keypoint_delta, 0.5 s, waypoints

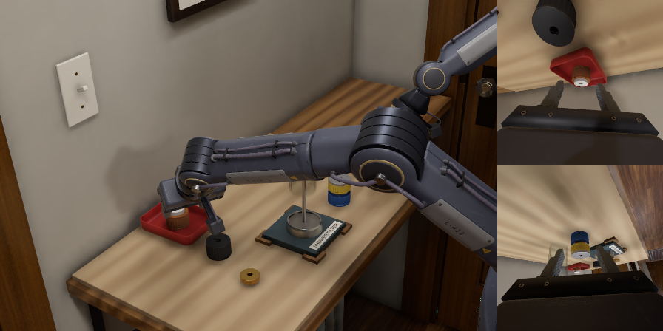R 205 683 1167, -61 76 -21, 32 0 -95, 61. L -155 682 1041, -26 75 60, -92 0 -40, 61. Camera 1627, -2 50 87, 100 5 0

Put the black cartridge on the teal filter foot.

R500500500 L625496440466501428422500487
